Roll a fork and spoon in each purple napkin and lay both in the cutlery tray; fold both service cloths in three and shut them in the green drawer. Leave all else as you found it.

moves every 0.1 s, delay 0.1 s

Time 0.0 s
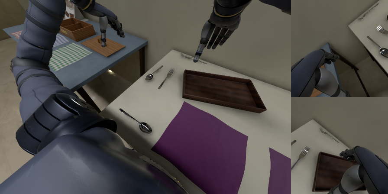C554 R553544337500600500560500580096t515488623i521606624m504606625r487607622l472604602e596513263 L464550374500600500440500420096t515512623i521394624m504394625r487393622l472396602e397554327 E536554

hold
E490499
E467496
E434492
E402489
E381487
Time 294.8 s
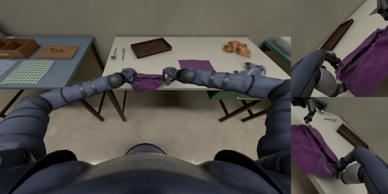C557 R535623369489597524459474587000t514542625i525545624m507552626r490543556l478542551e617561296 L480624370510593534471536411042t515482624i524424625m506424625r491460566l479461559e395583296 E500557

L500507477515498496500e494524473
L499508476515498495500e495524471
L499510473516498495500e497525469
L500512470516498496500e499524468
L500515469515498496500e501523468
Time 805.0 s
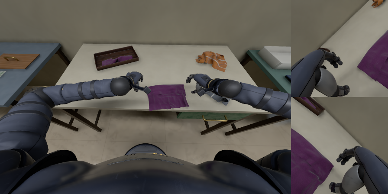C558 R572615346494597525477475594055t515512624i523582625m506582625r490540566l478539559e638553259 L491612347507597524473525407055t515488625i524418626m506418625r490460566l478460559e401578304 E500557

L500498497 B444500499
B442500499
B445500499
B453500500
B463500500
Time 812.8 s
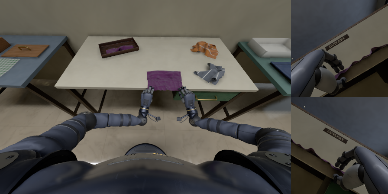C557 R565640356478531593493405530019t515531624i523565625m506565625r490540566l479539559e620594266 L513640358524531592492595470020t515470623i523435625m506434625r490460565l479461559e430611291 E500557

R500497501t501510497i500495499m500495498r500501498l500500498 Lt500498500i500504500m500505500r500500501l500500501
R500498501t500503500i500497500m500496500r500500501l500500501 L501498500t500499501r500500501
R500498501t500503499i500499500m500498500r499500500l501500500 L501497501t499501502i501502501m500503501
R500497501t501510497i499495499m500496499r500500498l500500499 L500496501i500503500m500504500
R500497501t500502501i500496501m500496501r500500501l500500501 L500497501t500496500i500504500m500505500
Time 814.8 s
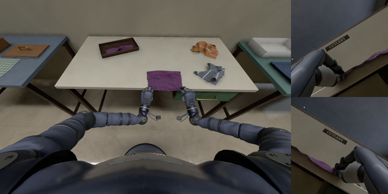C557 R565637357478531593493405530000t515545624i522550626m506552626r490540561l479540555e621593266 L513637359524531592492595470000t513458625i520449626m505450626r490460561l479461556e429610292 E500557

Rr500501497l500501498 Ll500499498
Rl500501498 Li493513494r500499497l500499498
R500500501499500500500r500501498l500501498 L500500501l500499498
R500495502495500499500r500501498 L500496502495500501500
R500490503490501497500l500501499 L500490503490499502500t505470486r499499499l500499499
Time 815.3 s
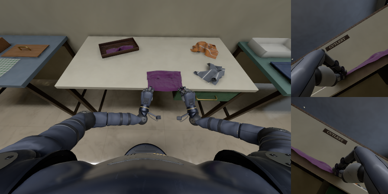C557 R565637357478531592493405530000t515545624i524549625m506553626r490541558l478541552e621593266 L513637359524531592492595470000t514457625i525451625m506450627r490459557l479460552e429610292 E500557

R500487504487500497500r500501499 L500487504487499503500m498517490e487490507
R500487504486500497500r500502499 L500487505487500503500r500499499l500499499
R500488505487500497500e512478500 L500487506487500503500r500498499
R500488507487500497500 L500488506487500503500
R500488507487500496500 L500487507487500503500
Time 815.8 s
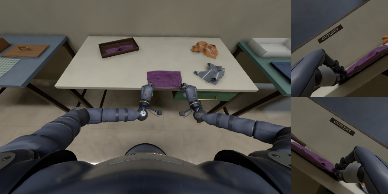C557 R565632359481552583488415551000t515545624i524549625m507553627r490543556l478542551e628583264 L513632361521553582487585449000t514457625i525451625m507449627r490458556l478458551e423605295 E500557

R500487507487500496500 L500488507487501504500i494515493
R500487508486499497500 L500487508487501504500
R500488510486499497500 L500488510486501504500e498482515
R500488511486499496500 L500488511485501504500e499480517
R499489512486499496500 L500488512485501504500e500480516
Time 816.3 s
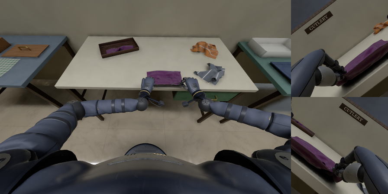C557 R565626363484573566483432571000t516545624i525549625m506551626r490543556l478542551e631573266 L513626365517573566481568430000t513457625i525450626m507449627r490457556l478458551e421598301 E500557

R500489513485499496500 L500489513486501504500e502479515
R500488514485499496500 L500488515486501503500e504478516
R500488515486499497500 L500489516486501503500e505477516
R500490515486499497500 L501489515486501504500
R500493510491500497500 L500492509491501503500
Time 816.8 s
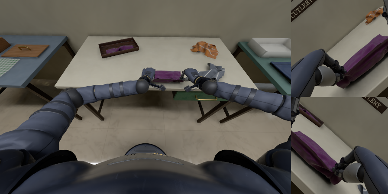C557 R565620370488589544477455586000t516546624i525549625m506552626r490543556l478542551e631562275 L513620372513589544475545414000t513456624i525450626m507449628r490457556l478458551e422586310 E500557

hold
R500500499499500500500 L499500500
hold
hold
hold
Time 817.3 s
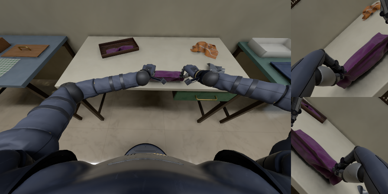C557 R565618372490593536475462589000t516546624i525549625m506552626r490543556l478542551e630558279 L513618374511593536473538411000t513456624i525450626m507449628r490457556l478458551e423582313 E500557

R500500500
L500500499
hold
hold
hold
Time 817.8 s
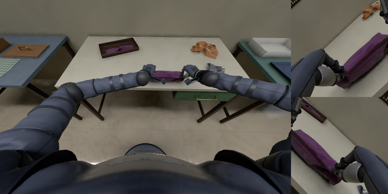C557 R565618372490593536475463589000t516546624i525549625m506552626r490543556l478542551e630558278 L513618374511593536473538411000t513456624i525450626m507449628r490457556l478458551e423582312 E500557

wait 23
R500495508496500499500 L500495507496500501500
R500491516492500498500 L500491515492500502500
R499489519491500497500 L500489519490500502500
R499490518491500497500 L500489518490500503500
R500489517491500497500 L500488517491500503500
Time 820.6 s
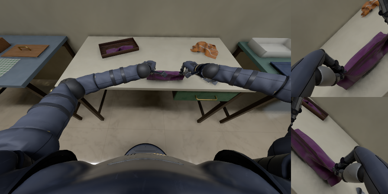C557 R565615377492596527475472592000t516546624i525550626m506551626r490543556l478542551e627552284 L513615379508596527472528408000t513456624i525450626m507449628r490457556l478458551e426578315 E500557

R500489517490500497500 L501488516491500503500
R500489517490500497500 L501489517491500503500
R500490516491500497500e483484519 L500490516492500502500
R499494510e490489510 L500494510495500501500
hold
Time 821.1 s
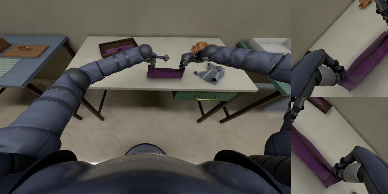C557 R565610386498600510473490596000t516546624i525550626m506551626r490543556l478542551e618543295 L514610387503599510471510405000t514456624i525450626m507449628r490457556l478458551e434569320 E500557

hold
hold
hold
hold
L499501500
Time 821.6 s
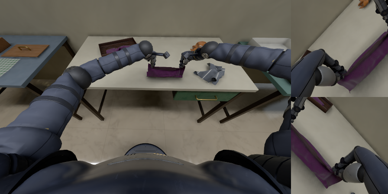C557 R565609387498600509473491596000t516546624i525550626m506551626r490543556l478542551e618541296 L514609388502600508471509405000t513456624i525450626m507449628r490457556l478458551e435568320 E500557

hold
L499500500
hold
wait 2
L500500499
R500499498 L500500498 B501500500
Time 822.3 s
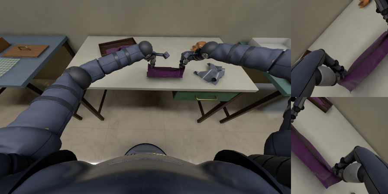C557 R565609387498600509474491596000t516546624i525550626m506551626r490543556l478542551e618541296 L514609388503600508471509405000t514456624i525450626m507449628r490457556l478458551e435568320 E500557

R500499497 L500500497 B503500500
R500500497 L500500496 B504500500
R500501496 L500500496 B505500500
R500500494 L499500494 B506500500
R500500492 L499499492e495497500 B507500500
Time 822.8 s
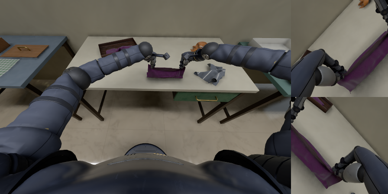C557 R565609385498600509473491596000t516546624i525550626m506551626r490543556l478542551e619541295 L514609386503600509471509405000t514456624i525450626m507449628r490457556l478458551e434569320 E500557

R500500491 L500500491 B508500500
R500500490 L500500491 B509500500
R500500490 L500500490 B510500500
R500500489 L500500489 B512500500
R500500488 L500500488 B513500501
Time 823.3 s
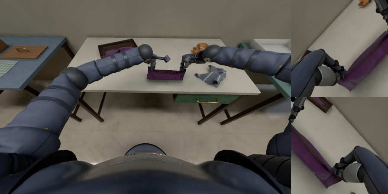C557 R565609380498600509474491596000t516546624i525550626m506551626r490543556l478542551e621542292 L514609381503600509471509405000t514456624i525450626m507449628r490457556l478458551e432569319 E500557

R500500488 L499500487 B513500501
R500500486499500500500 L499500487 B513500500
R500499485 L499500485 B514500500
R500499485 L500500484 B515500500
R500500485 L500500485 B516500500
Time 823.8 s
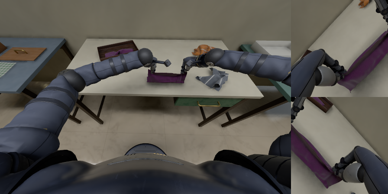C557 R565609372498600509474491596000t516546624i525550626m506551626r490543556l478542551e625542287 L513609373503600509471509405000t514456624i525450626m507449628r490457556l478458551e429570318 E500557

R500501485 L500500485 B516500500
R500501484 L500500484 B516500500
R500500483e506498490 L500500483e496499499 B516500501
R500499483 L500499483 B516500501
R500500483 L499499484 B517500500
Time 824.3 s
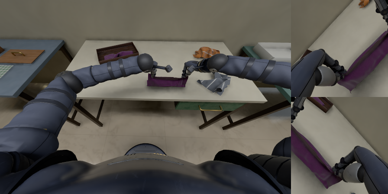C557 R565609363498600509474491596000t516546624i525550626m506551626r490543556l478542551e628543281 L513610364503600509471509405000t514456624i525450626m507449628r490457556l478458551e426572317 E500557

R500500484 L499500484 B517500500
R500500485 L500501485 B516500500
R500500484 L500501484 B516500500
R500500483 L500500483 B516500500
R500500484 L500499484 B515500500
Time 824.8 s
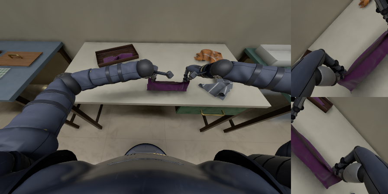C557 R565609354498600508474491596000t516546624i525550626m506551626r490543556l478542551e632544275 L513610355503600509471509405000t514456624i525450626m507449628r490457556l478458551e425573316 E500557

R500500486 L500500486 B514500501
R500500486 L500500486 B514500501
R500500486 L500499486e499500500 B514500500
R500500487 L499500487e499497501 B513500500
R500500488 L499500489e499499500 B512500500
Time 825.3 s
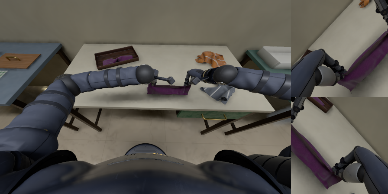C557 R565609346498600508474491596000t516546624i525550626m506551626r490543556l478542551e634545270 L513609348503600509471509405000t514456624i525450626m507449628r490457556l478458551e424574315 E500557

R500500489 L500499489 B511500500
R500500490 L500499490 B510500500
R500500491 L500500491 B509500500
R500500492 L500500492 B508500500
R500500493 L500500493 B506500500
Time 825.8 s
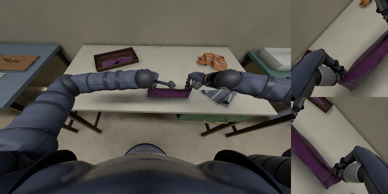C557 R565609341498600508474491596000t516546624i525550626m506551626r490543556l478542551e636545266 L513609342503600509471509405000t514456624i525450626m507449628r490457556l478458551e424575316 E500557

R500499495 L500500494 B505500500
R500499495 L500500495 B505500500
L499500497
R500500499 L499500498 B502500500
hold
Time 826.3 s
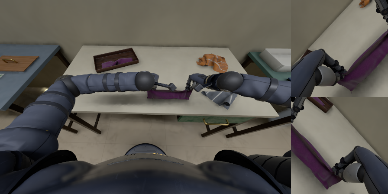C557 R565609338498600508474491596000t516546624i525550626m506551626r490543556l478542551e636546264 L513610340503600508471509405000t514456624i525450626m507449628r490457556l478458551e424575316 E500557

hold
hold
R500501508496501500500 L500500508496500500500
R500502517493501500500 L500501517492499500500
R500503520492501500500 L500503521491499500500
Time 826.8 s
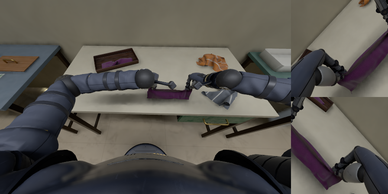C557 R565609341498600504474495597000t516546624i525550626m506551626r490543556l478542551e636545266 L513609342502600504472505404000t514456624i525450626m507449628r490457556l478458551e424575316 E500557

R500504519491502500500 L500504520492499500500
R500505517491502500500 L500505518492499500500
R500505516492501500500 L500505517491499500500
R500508517492501500500 L500507517491500500500
R500511518492500500500 L500510517492500500500
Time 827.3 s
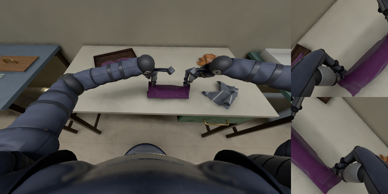C557 R565612350497599488477511597000t516546624i525550626m506551626r490543556l478542551e631543278 L513612352502599487473488404000t514456624i525450626m507449628r490457556l478458551e427574317 E500557

R500513517492499500500 L500513517492500499500
R501515516492499500500e485499522 L500515517492500499500
R501516514492500500500 L500516514492501500500
R500515512492500500500 L499516511492501500500
R500516508492499500500 L500516508493501500500
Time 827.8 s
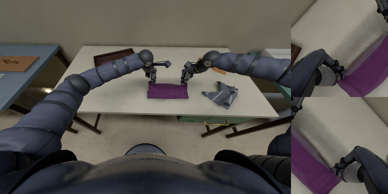C557 R565621358497596472476527593000t516546624i525550626m506551626r490543556l478542551e623544289 L514621360502596471472473408000t514456624i525450626m507449628r490457556l478458551e432575317 E500557

R500516506493499500500 L500515506494501501500
R500516505494499499500 L500515505494500501500
R500515504494499499500 L500516504494500501500
R500516503493500499500 L500517503494501501500
R500516502494500499500 L500516502494501501500
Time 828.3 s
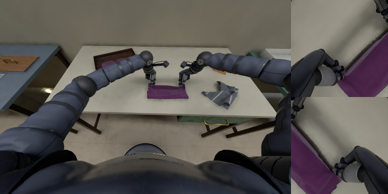C557 R565629361498591459475539588000t516546624i525550626m506551626r490543556l478542551e617548297 L514629362500591459472461413000t514456624i525450626m507449628r490457556l478458551e438578317 E500557

R500510501 L500509501
L500502500499500500500
R500499499500500500500
hold
hold
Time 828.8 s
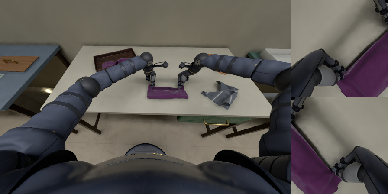C557 R565633361499589455475543587000t516546624i525550626m506551626r490543556l478542551e614550300 L514633362499589455471456415000t514456624i525450626m507449628r490457556l478458551e441579317 E500557

hold
hold
L500499501
hold
hold
hold
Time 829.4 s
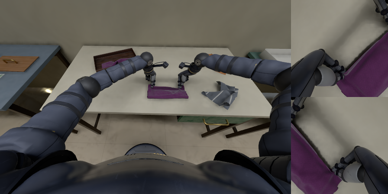C557 R565633361499589455475543587000t516546624i525550626m506551626r490543556l478542551e614550300 L514633363499589455471456415000t514456624i525450626m507449627r490457556l478458551e441579317 E500557

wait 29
R500500502 L500500501
R500500503 L500500503
R500500503 L500499504
R501500504i494485493 L500499503
R500500503t501517492i496491496m499492494r500499502l500499501 L500500502t503481492i496509496m499511493r500501502l500501501
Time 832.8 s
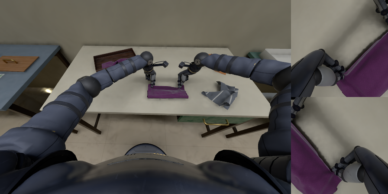C557 R565633362499589455475543587000t516546624i525550626m506551626r490543556l478542551e614551300 L514632364499589455472456415000t514456624i525450626m507449627r490457556l478458551e442578317 E500557

R500500502500500499500t500499498i499502499m500503498r500498506l501498505 L500500502t502499497i499496500m500498496r500501503l501502505
R500499502t499486501i500509500m501510500r500497507 L500499502500500501500t501512500i499490500m500488500r500502508l500501506
Rt500483501i498508499m501511501r500498507 Lt501515500i500488500m499490498r500501505l501501507
R499499501500499499500t500484501i498511499m501510501l500500502 L500500501501500501500t500514501i499491499m499492499
R499499502t500495500i500504500m500502500 L500500502t500504500i500498499m499499499r500500502
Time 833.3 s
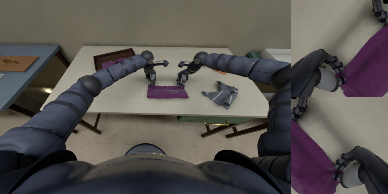C557 R565633363500589455475544586011t515533624i523558625m506561625r490540564l479540556e613551301 L514632365498589455472456415013t515467624i524438626m507438625r490459563l478460558e443578318 E500557

R500499505502500499500t500496500i501506501m500503500r500500502l500500502 L500499504501500500500t500504500i500498499m500497500
R500500507503501500500t500498500 L500500507503500500500t500502500i500498500r500500502
R500500508504501500500i500502500 L500500509504500500500e500496502
R500500508504500500500t500497500i500503500m500504500l500500501e498497502 L500500509504500500500t500504500i500495500m500495500r500501501
R500496506505500500500t500491500i500509500m500509500l501499502 L499496506505500500500r500501501
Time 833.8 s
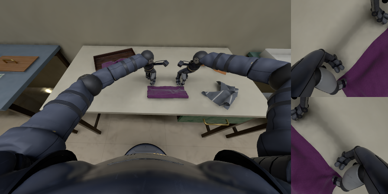C557 R565632367500591459476540589022t515528624i524565625m506565625r490540566l478540558e612551302 L514632369498591459472460413022t515472624i524435625m507435625r490459565l479461559e443576318 E500557

R500492503505501500500 L498492502505501500500i500497500
R500485499505502500500 L497487500505501499500
R500480498505502500500m500502500 L497482498505502499500
R500478497505502501500 L495479497505503499500
R500479497505502501500t500497500i500503500m500503500 L494478496505503499500
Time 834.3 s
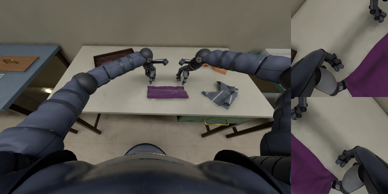C557 R565626368499595468478531592040t515519624i524574626m506574625r490540566l479539560e614547300 L513626370498595468469469410029t515475624i524431625m507431625r490460566l479461559e439575319 E500557

R500483496505502500500t500489500i500511500m500511500 L491480496505502499500
R500487495504502500500t500484500i500515500m500515500 L490483496505502499500
R500492494504503500500 L487487496505503499500
R500495494505503499500 L484489495505504499500
R500496493505503499500t500498500 L480490494506504499500
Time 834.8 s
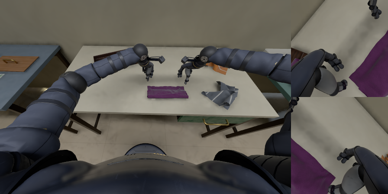C557 R565618366498597477483522596070t515504624i524589626m506589625r490540566l479539560e619543294 L507616368499598478464479409029t515475624i524431625m507430625r490460566l479461559e429572318 E500557

R499496492504503499500 L477490494506503499500e470497492
R500497490504503499500e506496492 L472491494506503498500e467496490
R499497490505503499500e506496492 L469492494505504498500
R499497489505503500500e506500492 L465493494505504499500
R499498488504503500500e507500491 L462492493506503499500
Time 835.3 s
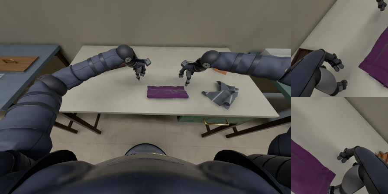C557 R565616362499599487489513598071t515503624i524590626m506590625r490540566l479539560e623542290 L492611365500599490457491410029t515475624i524431625m507430625r490460566l479461559e412571313 E500557

R500499487504503499500 L459493493506503498500
R500499486504503499500 L456495492505503498500
R499498486505504499500 L453496492505504499500
R498498485505503499500 L451496492506504499500
R499499485504503500500 L450498492506503498500
